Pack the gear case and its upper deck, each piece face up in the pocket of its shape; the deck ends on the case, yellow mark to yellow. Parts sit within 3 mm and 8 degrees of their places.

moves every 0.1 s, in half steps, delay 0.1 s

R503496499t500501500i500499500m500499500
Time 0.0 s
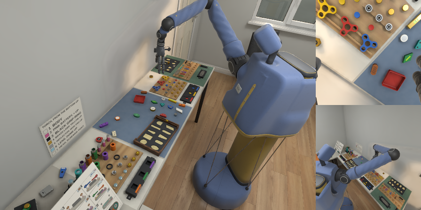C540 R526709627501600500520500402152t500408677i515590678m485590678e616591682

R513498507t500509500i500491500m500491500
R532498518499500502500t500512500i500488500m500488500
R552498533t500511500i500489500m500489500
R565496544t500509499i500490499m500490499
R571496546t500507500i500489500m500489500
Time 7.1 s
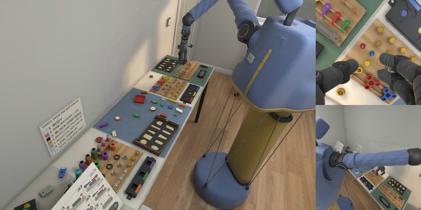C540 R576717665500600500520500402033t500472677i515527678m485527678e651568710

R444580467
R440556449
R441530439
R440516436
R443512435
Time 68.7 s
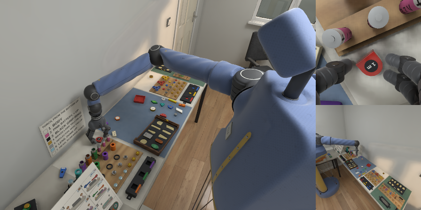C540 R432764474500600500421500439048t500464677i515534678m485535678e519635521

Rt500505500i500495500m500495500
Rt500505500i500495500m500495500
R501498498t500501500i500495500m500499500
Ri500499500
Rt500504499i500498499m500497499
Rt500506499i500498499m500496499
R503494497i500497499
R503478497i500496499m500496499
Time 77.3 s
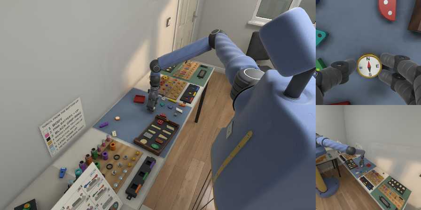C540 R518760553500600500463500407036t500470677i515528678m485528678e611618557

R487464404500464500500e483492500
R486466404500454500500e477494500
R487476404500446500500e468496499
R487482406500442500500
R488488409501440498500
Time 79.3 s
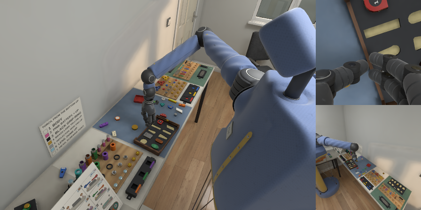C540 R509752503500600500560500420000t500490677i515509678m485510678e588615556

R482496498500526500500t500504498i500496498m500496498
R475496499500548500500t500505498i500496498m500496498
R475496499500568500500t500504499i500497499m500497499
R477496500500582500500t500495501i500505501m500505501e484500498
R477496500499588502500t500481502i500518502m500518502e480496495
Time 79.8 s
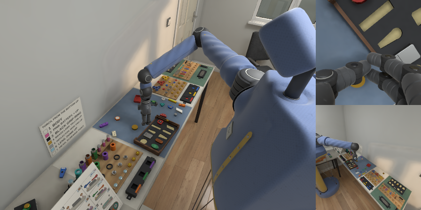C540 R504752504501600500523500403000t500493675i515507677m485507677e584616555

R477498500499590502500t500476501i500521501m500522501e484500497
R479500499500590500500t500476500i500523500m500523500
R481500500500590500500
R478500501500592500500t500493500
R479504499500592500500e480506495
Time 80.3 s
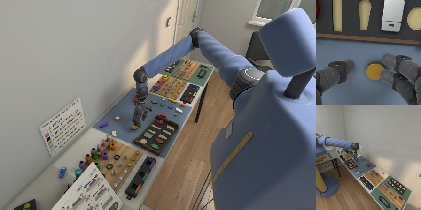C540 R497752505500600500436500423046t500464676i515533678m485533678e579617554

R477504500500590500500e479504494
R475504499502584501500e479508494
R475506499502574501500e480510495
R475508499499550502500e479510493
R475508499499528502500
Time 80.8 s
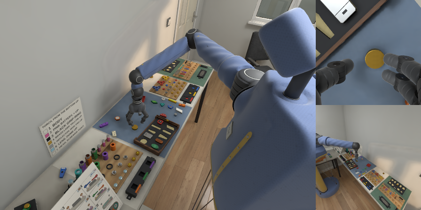C540 R490755505500600500402501480048t500464677i515534678m485534678e574618552

R485504499
hold
R503496499500500500500
R503496499
hold
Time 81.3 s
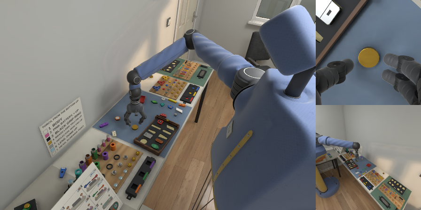C540 R488756506500600500401500488048t500464677i515534678m485534678e571619551

hold
hold
R503496499
R504496499
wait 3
R501504496500490500500e502514501
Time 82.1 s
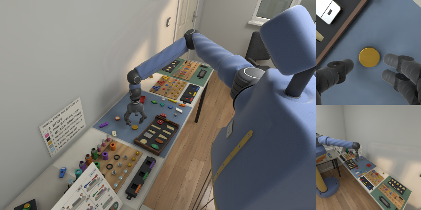C540 R488756506500600500401500488048t500464677i515534678m485534678e571619551

R501510496500480500500e498514499
R504512495502478501500
R502508494502480501500
R504516495500488500500
R501522498
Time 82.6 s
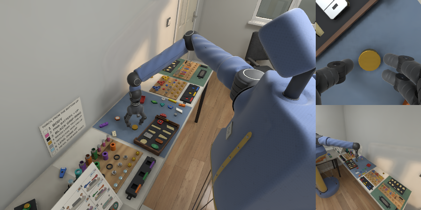C540 R488759505500600500404500472048t500464677i515534678m485534678e570620551

R501520498
R501514498
R501510498
R503506497
R503502497
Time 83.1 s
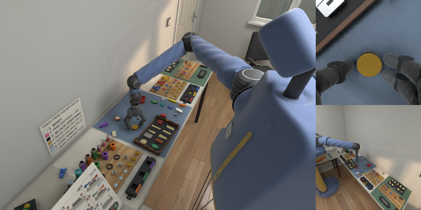C540 R488764505500600500404500472048t500464677i515534678m485534678e569623551

hold
hold
Rt500505500i500496500m500496500
Ri500495500m500495500
Rt500505500
Rt500505500i500496500m500495500
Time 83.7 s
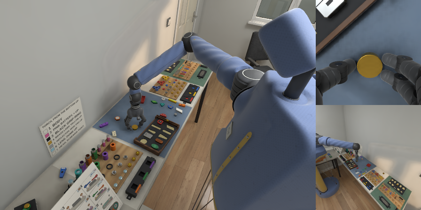C540 R488765505500600500404500472040t500468677i515531678m485531678e569623551

Rt500505500i500495500m500495500
Rt500501500m500500501
Rt500503499i500499500m500499500
Rt500506498i500497499m500496499
Rt500505498i500499499m500497498
Rt500505499i500497499m500496499
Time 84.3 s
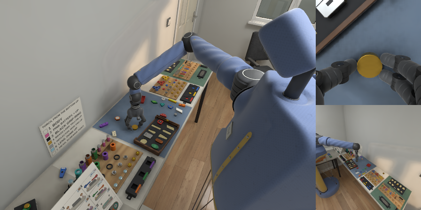C540 R488765505500600500404500472036t500470677i515529678m485529678e569623551

hold
hold
R499480496
R494466494500504500500
R486460486500524500500i500496499
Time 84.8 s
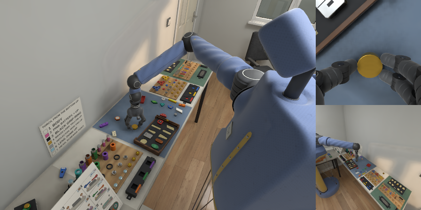C540 R487761505500600500404500473036t500471677i515529678m485529678e569622551

R479464482500544500500e479492493
R474466478500560500500t500505499m500495499e474494491
R472466477500568500500t500506498i500495499e476498491
R476472479500564500500e477502492
R477474481500554500500e479502493
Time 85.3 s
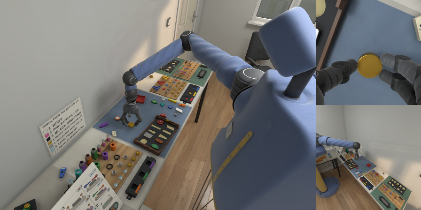C540 R481754500500600500402500520036t500471677i515529678m485529678e565620550

R481478483500538500500e481500493
R485482484497520501500
R493490491485508505500
R501496498473502511500
R507498505467500516500
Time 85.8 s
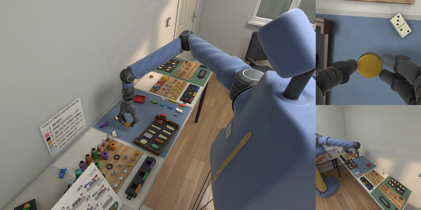C540 R477751497498600493410501543036t500471677i515529678m485529678e564620549

R505498504466500518500
R503498503464500517500
R503498503464498519500
R503498503464498519500
R505498504464500517500
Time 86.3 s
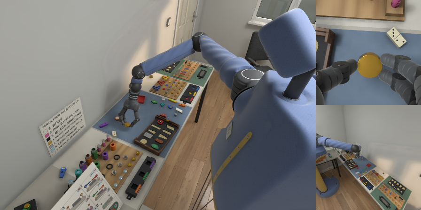C540 R477751497482590460409501542036t500471677i515529678m485529678e587623555

R505500504466500518500
R505500504465500520500e538510505
R503500503464500519500
R503498503464500519500
R506502502464500517500
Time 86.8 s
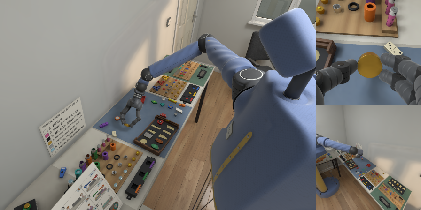C540 R477751498470569435409501542036t500471677i515529678m485529678e596626556

R506502502466500518500
R504502501466500518500
R504500501464502517500
R504502501464502517500
R504502499466500518500e484550490
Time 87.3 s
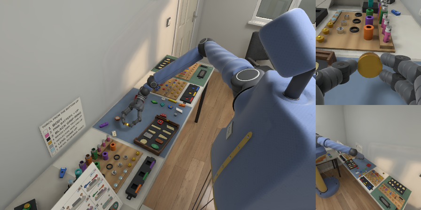C540 R477751498462544419410501543036t500471677i515529678m485529678e597632555

R503502499465500520500e475558487
R503506497466500518500
R506528496479500512500
R506550494492502506500
R502550494
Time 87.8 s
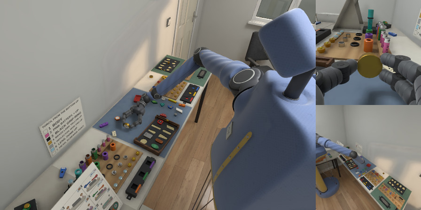C540 R477757498458518411409500542036t500471677i515529678m485529678e592649552

R501540496
R501526496
R501516498
R501508498
hold
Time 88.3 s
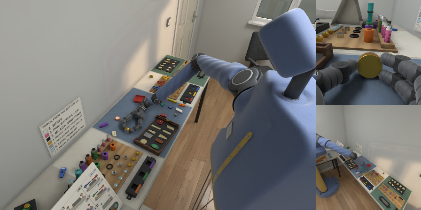C540 R477764498458517411410500543036t500471677i515529678m485529678e590655549

R504502501
R504502506
R507500509
R509500512
R509500512
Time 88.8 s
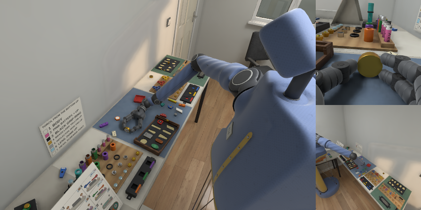C540 R478764499458517411410499543036t500471677i515529678m485529679e590655549

R509500512t500504499i500496499
R509500512t500502500i500499500m500498500
R509500512t500499500i500501500m500501500
R507500509t500498500i500502500m500502500
R506500506t500497500i500503500m500504500
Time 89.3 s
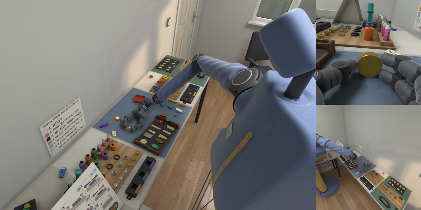C540 R479764502458516411410499543038t500470677i515530678m485530679e591655549

Rt500496500i500504500m500505500
Rt500491500i500508500m500510499
Rm500511499
Rm500511499
Rm500510500
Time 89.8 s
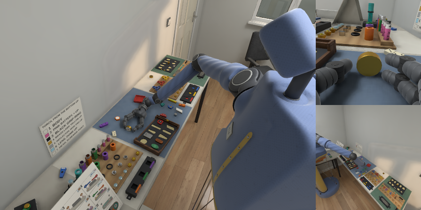C540 R479764502458517411410499543053t500461677i515537678m485535678e591655549

hold
R501500503m500508500
R502498505
R505496510
R508494513m500505501
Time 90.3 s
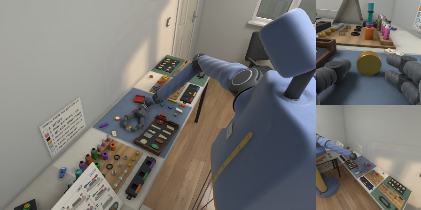C540 R480764503458517411410499543058t500460677i515538678m485541677e591655550

R510490514
R509482512m500500501
R506464506m500497501e504482506
R504448501m500495500
R500442500m500495500
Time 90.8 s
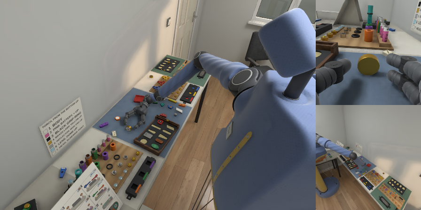C540 R481759506457517411410500543059t500460677i515539678m485543679e593652551

R500446500503500499500
R499464497510500495500
R499482496519500490500
R498492495526500488500e507456509
R499492496531500485500e512458508
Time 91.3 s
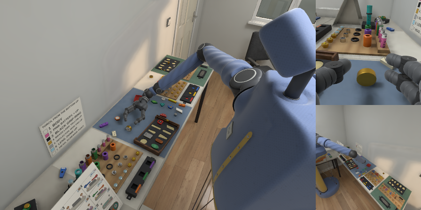C540 R481751506458527413410500544057t500460677i515539678m485539678e597639554

R502492494533498484500e508462507
R502492494536498483500e504468506
R499492491536498483500e501472503
R499490491536498483500
R498492493536498483500
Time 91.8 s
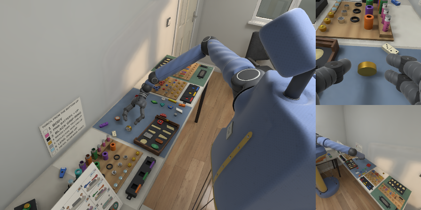C540 R481751505465557426410500543057t500460677i515539678m485539678e601629556

R498492493536500483500
R499492491536500483500
R497494490536498483500
R497494490535498485500
R497494490535500485500
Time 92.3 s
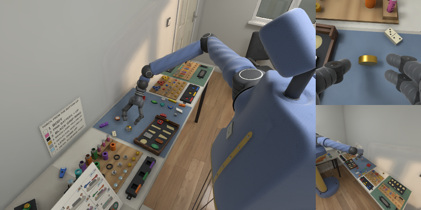C540 R480751505476582448410500543057t500460677i515539678m485539678e598625556

R498494489536500483500
R496494488536500483500e431492490
R496494488534500482500e430496488
R495496490534500482500e421496484
R498498489536500483500e414500480
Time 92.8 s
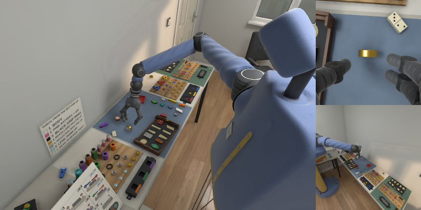C540 R480750504489597477410500543057t500460677i515539678m485539678e586623555

R496496488536500483500e409496476
R498496489531500485500e414494474
R499498491518500492500e447494483
hold
R503500497
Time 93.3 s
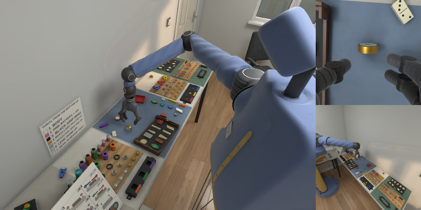C540 R480750503500600500410500543057t500460677i515539678m485539678e567621550

hold
hold
hold
hold
R501496496
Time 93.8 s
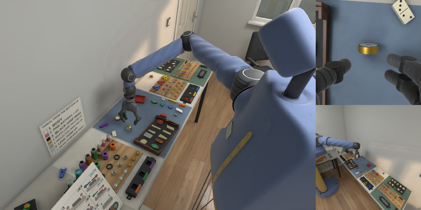C540 R479750503500600500410500543057t500460677i515539678m485539678e566621550

hold
hold
R489494490502500507500
R474492482505498515500
R463494474512496526500
R458498470518496534500
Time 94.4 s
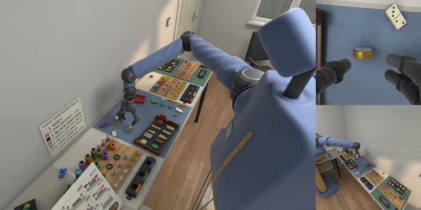C540 R475750501493600503409492542057t500460677i515539678m485539678e566621550

R463500472511496527500
R473504480505498515500
R484508490
R495514496
R501516498
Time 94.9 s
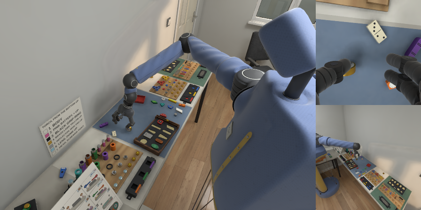C540 R467752496478597510411475539057t500460677i515539678m485539678e564624549

R503516497
R503514497e496502499
R503512499
R502506501
R505502504
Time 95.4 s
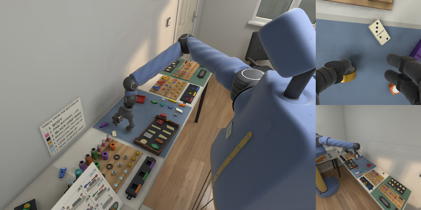C540 R467756496478597510411475539057t500460677i515539678m485539678e563625548

R506496508
R507492511
R509492512
R507492509
R506492508
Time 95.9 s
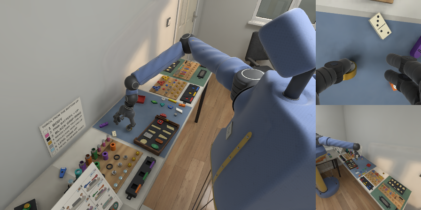C540 R469756500477597510411475539057t500460677i515539678m485539678e566625550

R505492510
R507494511
R507492509
R507482505
R506474502499500497500
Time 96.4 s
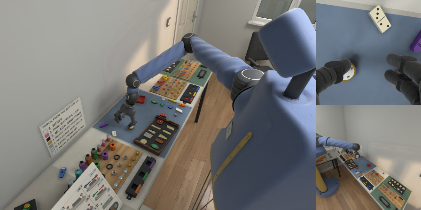C540 R470755502477597510411475539057t500460677i515539678m485539678e569624550

R515482501496500492500
R525496502493500485500
R532502505492500480500
R531502507493500478500
R531502507493500478500
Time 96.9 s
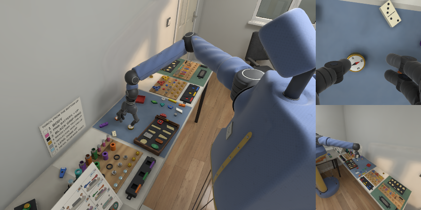C540 R476753504491599504409490540057t500460677i515539678m485539678e569623551

R530502504492500480500e483498494
R520500503494500487500e487496495
hold
hold
hold
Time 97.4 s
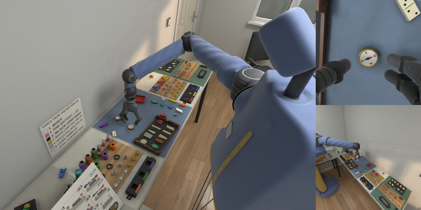C540 R480754505500600500408500540057t500460677i515539678m485539678e567622550

hold
hold
R503496499
R504496499
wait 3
R501488498500492500500
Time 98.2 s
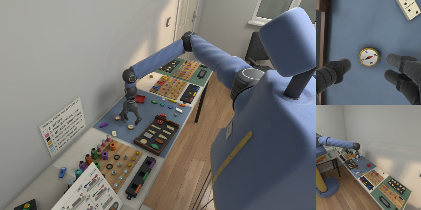C540 R481754505500600500408500540057t500460677i515539678m485539678e568622550

R500482500500480500500
R502488501502454501500
R503502499502428501500t500504500i500496500m500495500
R503508499500412500500t500503499i500498499m500497499e491498497
R502508501500408500500t500504500i500497500m500496500e489496496
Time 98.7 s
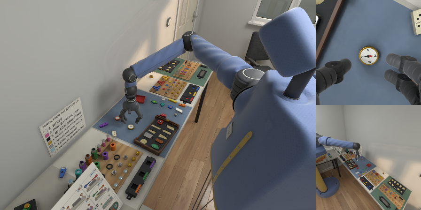C540 R481753505500600500400500491052t500462677i515537678m485537678e567621550

R502506501502410501500t500503500i500498500e491498497
R503508499502418501500t500505499i500496499m500496499
R503508499500440500500t500502500i500499500m500499500
R502508501500462500500t500499500
R503504499500480500500
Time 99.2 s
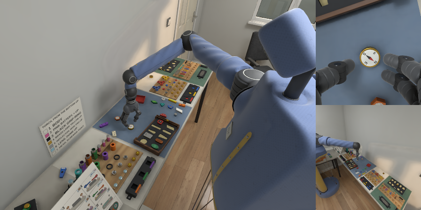C540 R481756506500600500424500435045t500466676i515534677m485534678e566620550

hold
hold
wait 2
R501512496500486500500
R501528496500474500500e487504495
R499530496502478501500
